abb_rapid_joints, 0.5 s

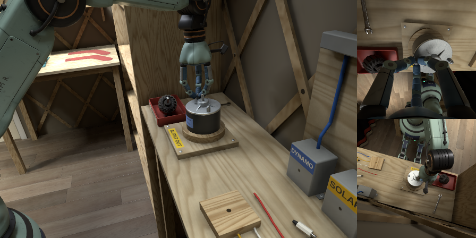R joints -23 26 67 -10 79 142, 520 192 130, 0 -9 -100, -45 -89 8, 8, tips 0 -12 147, 10 6 147, -11 7 148. Torso joints 151. Base. Camera 286 -496 442, 21 85 -48, 96 -27 -6
MoveAbsJ [-23.2,25.9,67.2,-9.5,78.8,141.6], vmax, fine, tool0;
g_MoveTo 8.1;
Set_thumb [0.0,-11.8,146.8];
Set_index [10.1,6.0,146.7];
Set_middle [-10.6,6.6,147.8];
Set_torso [150.6];
Set_base [0.0,0.0,0.0];

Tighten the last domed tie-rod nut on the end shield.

MoveAbsJ [-23.3,25.9,66.4,-9.5,79.7,77.7], vmax, fine, tool0;
g_MoveTo 14.8;
Set_thumb [0.0,-14.7,146.6];
Set_index [13.1,7.3,146.6];
Set_middle [-13.5,7.9,146.6];
